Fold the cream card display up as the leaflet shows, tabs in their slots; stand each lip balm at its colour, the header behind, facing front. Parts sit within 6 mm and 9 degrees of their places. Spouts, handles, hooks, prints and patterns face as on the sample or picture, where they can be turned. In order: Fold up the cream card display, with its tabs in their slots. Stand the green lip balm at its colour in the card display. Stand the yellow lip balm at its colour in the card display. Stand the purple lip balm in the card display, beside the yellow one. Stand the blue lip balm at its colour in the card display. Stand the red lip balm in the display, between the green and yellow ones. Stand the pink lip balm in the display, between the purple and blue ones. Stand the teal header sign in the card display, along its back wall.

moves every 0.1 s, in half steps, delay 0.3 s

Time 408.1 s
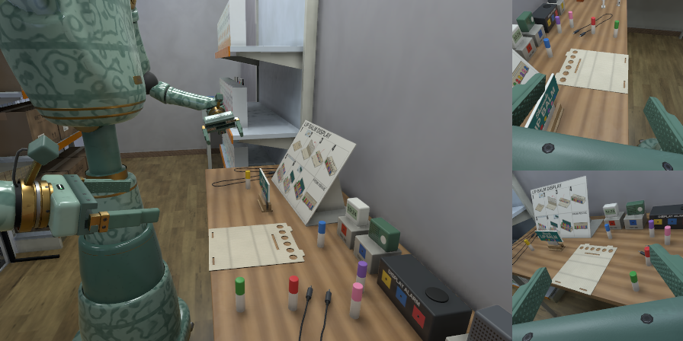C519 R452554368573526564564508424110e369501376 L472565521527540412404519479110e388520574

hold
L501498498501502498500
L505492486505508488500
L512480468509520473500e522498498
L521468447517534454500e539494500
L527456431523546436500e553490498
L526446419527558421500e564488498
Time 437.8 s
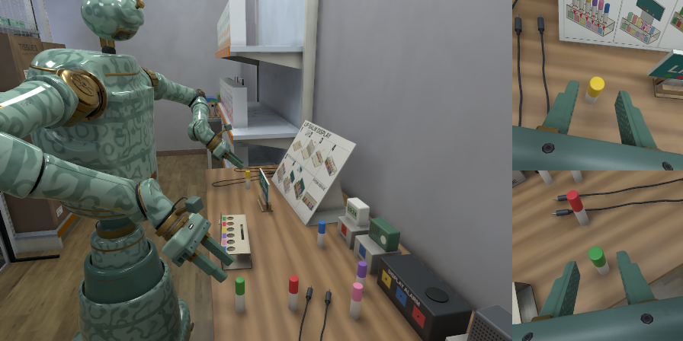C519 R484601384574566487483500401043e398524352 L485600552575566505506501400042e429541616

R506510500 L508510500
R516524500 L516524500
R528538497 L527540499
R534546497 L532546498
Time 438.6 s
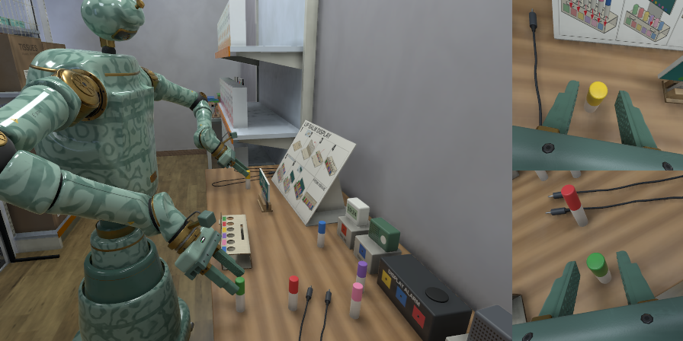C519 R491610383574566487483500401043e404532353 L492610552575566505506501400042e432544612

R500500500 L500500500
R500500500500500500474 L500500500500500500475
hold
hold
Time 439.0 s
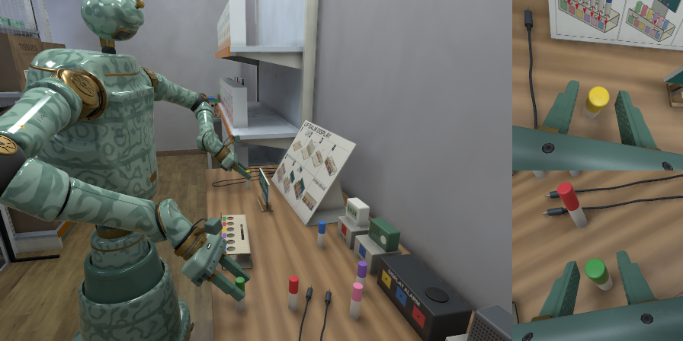C519 R493612383574566487483500401043e405534354 L493612552575566505506501400042e433545612

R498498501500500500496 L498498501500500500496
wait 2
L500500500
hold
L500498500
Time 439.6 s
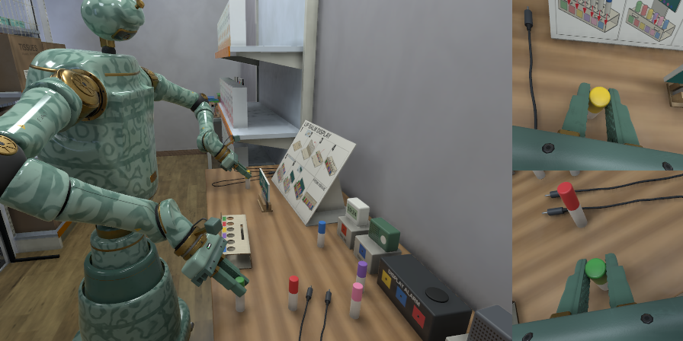C519 R493612383574566487483500401019e405534354 L493612552574567505506501400019e433545612

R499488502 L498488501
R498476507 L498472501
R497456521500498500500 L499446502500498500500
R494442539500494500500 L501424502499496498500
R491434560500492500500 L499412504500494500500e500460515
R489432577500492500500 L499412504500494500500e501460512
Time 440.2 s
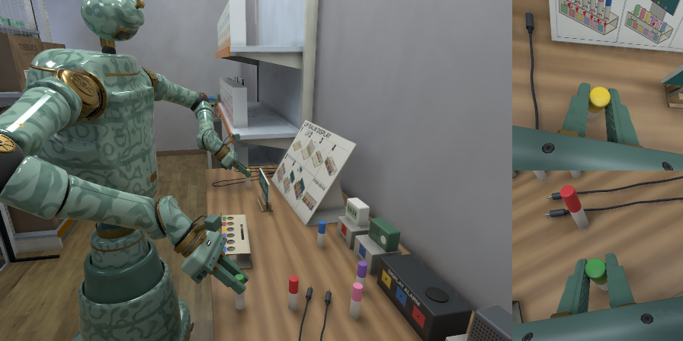C519 R492609384574566487483500401019e404532353 L492608552574567505506501400019e432542613

R488440590500492500500 L499430504e500468508
R489454594500490500500 L499456504500498500500
R495472600500490500500 L501478502
R499486608500490500500e565554528
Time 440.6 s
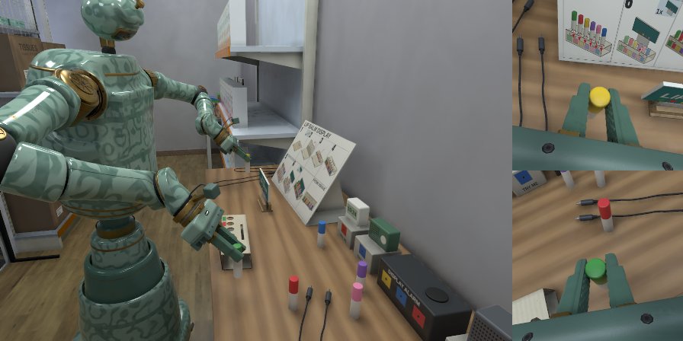C519 R490595398574566491488500401019e405531353 L492590553574566508510501400019e432535616

R502496609500490500500
R502498611500490500500
R494500611500490500500
R488500611500490500500
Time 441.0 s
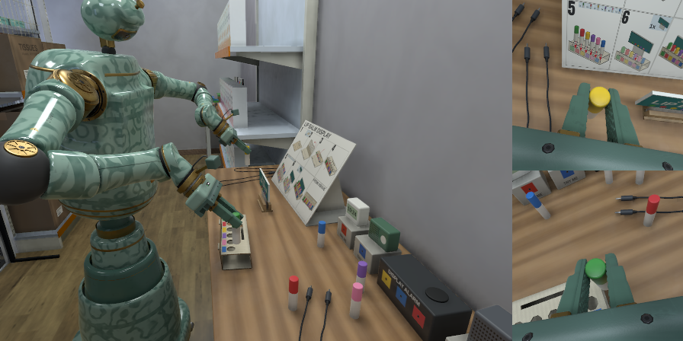C519 R490589420575566496495500400019e418541359 L492586553574566508510501401019e432533616

R479502609502490499500
R473506602502492499500
R468516589500492500500
R466526575500492500500
